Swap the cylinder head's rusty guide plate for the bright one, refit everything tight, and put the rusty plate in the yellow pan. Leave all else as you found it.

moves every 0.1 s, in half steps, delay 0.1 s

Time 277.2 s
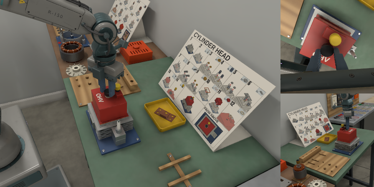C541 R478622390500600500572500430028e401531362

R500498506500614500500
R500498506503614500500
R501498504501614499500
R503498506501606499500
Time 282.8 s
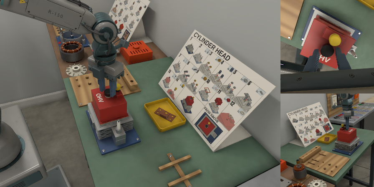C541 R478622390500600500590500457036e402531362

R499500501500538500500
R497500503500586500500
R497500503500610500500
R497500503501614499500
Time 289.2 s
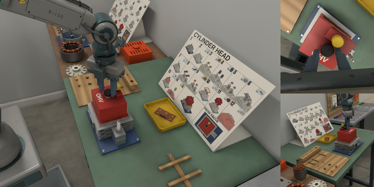C541 R478622390500600500592500462036e401531361

R497502503500586500500
R496500504500610500500
R496500504500614500500
R497500506500614500500
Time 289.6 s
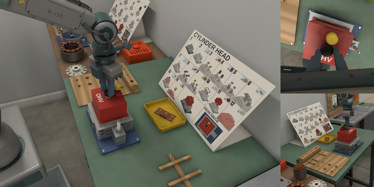C541 R478622390500600500557500418028e401530362

R498500504501614501500
R498500504501614501500
R500500506501606501500
R498500504500570500500
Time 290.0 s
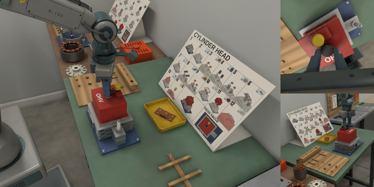C541 R478622391500600500481500402028e401531362

R500500503500522500510
R499500501500460500508
R499500499500414500500
R500500494500390500500
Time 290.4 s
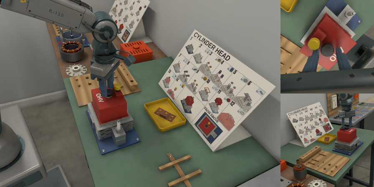C541 R478622391500600500479499402036e401531362

R500500494500386500500
R502500496500386500500
R502500496500386500500
R503500497500386500500
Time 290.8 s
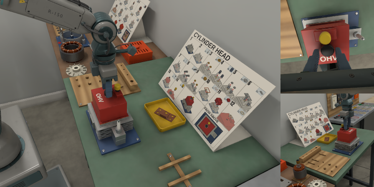C541 R478622390500600500555500416036e401531362

R503500497500394500500
R503500497500432500500
R501500499500478500479
R499500501500538500500
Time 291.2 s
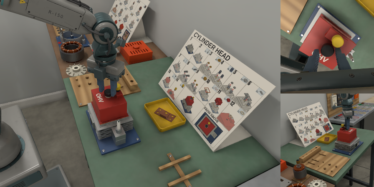C541 R478622390500600501592500462032e402531361

R497500503500586500500
R496500504500610500500
R496500504500614500500
R497500506500614500500
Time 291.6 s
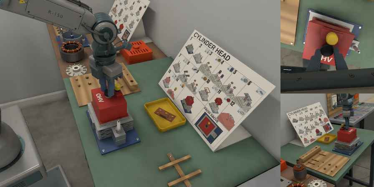C541 R478622390500600500557500418028e401530362

R498500504500614500500
R500500506500614500500
R500500506501606501500
R500500503501570501500
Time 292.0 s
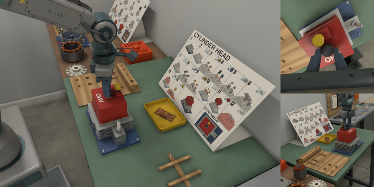C541 R478622391500600500481500402028e401531362

R500500503500522500510
R500500500500460500508
R499500499500414500500
R499500496500392500500
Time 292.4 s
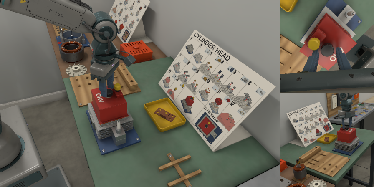C541 R478622391500600500479500402036e401531362

R500500494500388500500
R502500496500386500500
R503500497500386500500
R503498497500386500500
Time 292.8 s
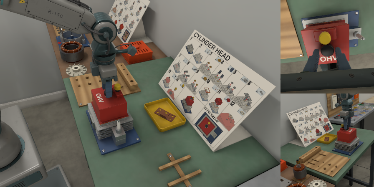C541 R478622390500600500555500416036e401531362

R504498496500394500500
R503500497500430500500
R501502499499470499500
hold
